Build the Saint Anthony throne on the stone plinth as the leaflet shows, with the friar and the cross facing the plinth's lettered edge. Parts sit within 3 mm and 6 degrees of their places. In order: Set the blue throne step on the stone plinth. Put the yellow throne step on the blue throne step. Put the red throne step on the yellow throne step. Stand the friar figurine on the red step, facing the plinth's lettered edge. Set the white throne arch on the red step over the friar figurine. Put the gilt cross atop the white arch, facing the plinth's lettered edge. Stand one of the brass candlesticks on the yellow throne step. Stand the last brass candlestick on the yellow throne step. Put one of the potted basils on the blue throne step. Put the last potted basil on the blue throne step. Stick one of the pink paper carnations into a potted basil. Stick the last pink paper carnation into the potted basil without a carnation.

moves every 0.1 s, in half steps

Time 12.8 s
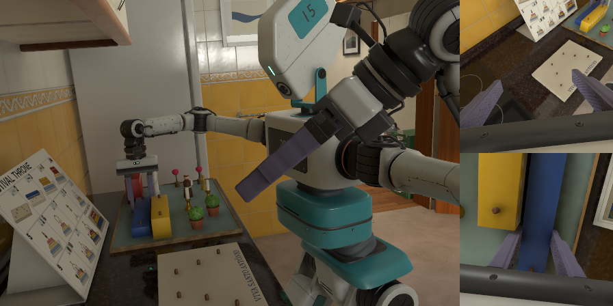C513 R421608538501600492402500481049e469545601 L510536371433564537548500588128e595551373

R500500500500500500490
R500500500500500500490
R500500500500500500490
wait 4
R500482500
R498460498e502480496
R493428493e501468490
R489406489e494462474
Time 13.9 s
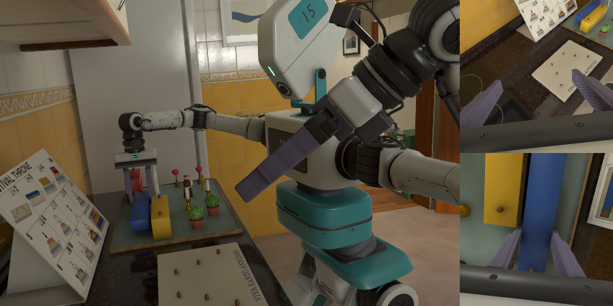C513 R421599537501600492402500481050e469542599 L510536371433564537548500588128e595551373

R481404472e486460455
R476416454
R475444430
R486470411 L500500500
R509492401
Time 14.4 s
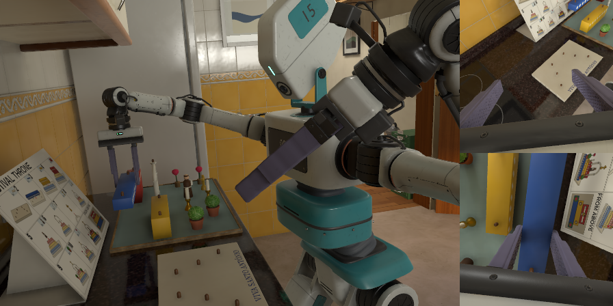C513 R416581522502600492402500481050e463533581 L510536371433564537548500588128e596551373

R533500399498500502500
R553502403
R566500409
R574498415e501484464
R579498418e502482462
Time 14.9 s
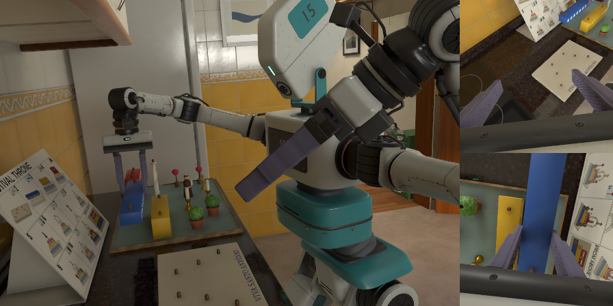C513 R430581497501600492402499481050e462530568 L510536371433564537548500588128e596551373

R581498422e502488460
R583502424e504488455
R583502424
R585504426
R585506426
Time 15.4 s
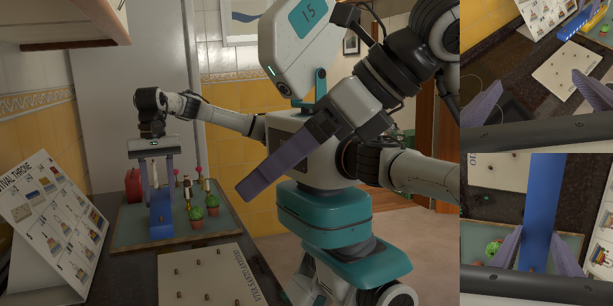C513 R453582476501600492402499481050e463526555 L510536371433564537548500588128e595551373

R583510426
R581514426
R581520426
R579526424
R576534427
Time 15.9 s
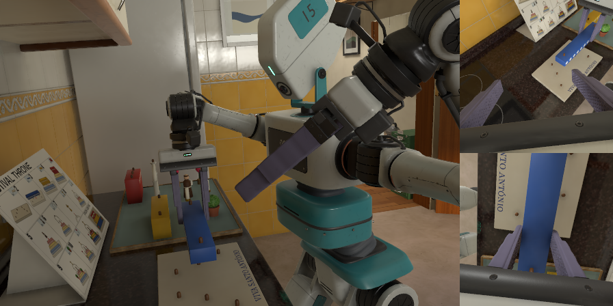C513 R475587455501600492402499481050e468526535 L510536371433564537548500588128e595551373

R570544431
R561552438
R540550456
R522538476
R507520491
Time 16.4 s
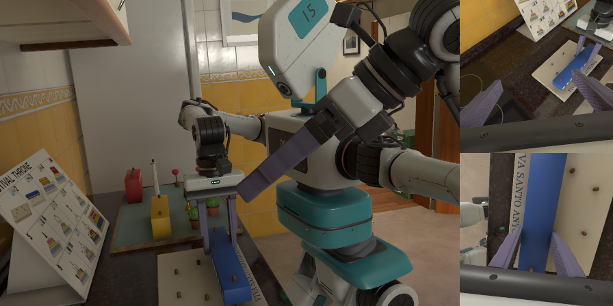C513 R488599442501600492402499481050e473531521 L510536371433564537548500588128e595551373

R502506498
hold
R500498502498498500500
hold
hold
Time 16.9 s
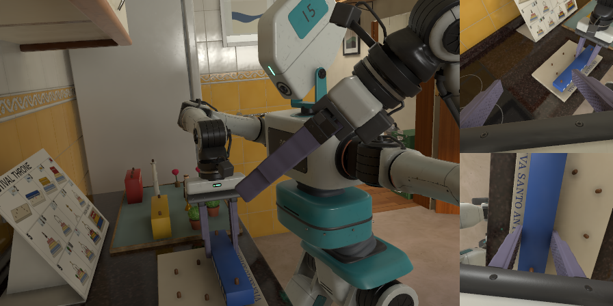C513 R489600441501600491402499480050e472532521 L510536371433564537548500588128e595551373

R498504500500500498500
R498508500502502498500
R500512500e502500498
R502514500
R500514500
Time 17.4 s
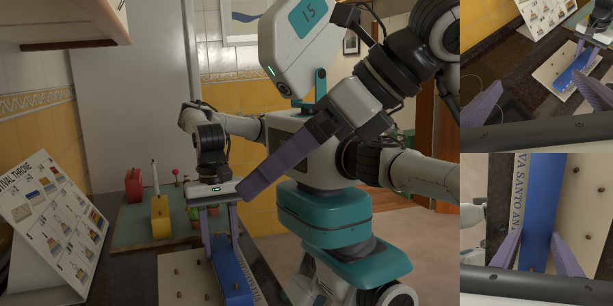C513 R489603441502600492402500481050e472532521 L510536371433564537548500588128e595551373

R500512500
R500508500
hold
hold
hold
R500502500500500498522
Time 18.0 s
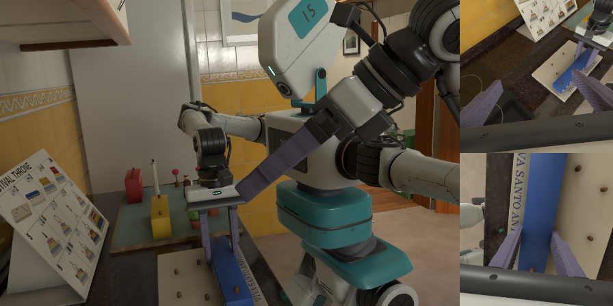C513 R489605441502600492402500481050e472533520 L510536371433564537548500588128e595551373

hold
hold
hold
hold
hold
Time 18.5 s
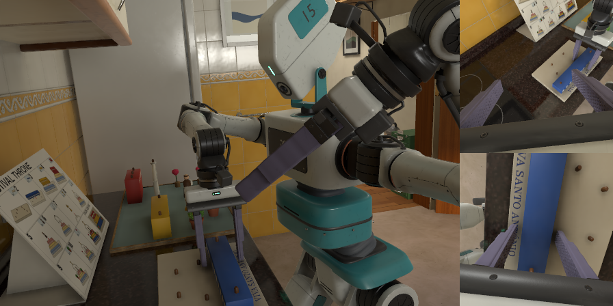C513 R489605441502600492402501481072e472533520 L510536371433564537548500588128e595551373

R498490504
R493472513
R483458532
R469450557498500500500
R459450576492500499500
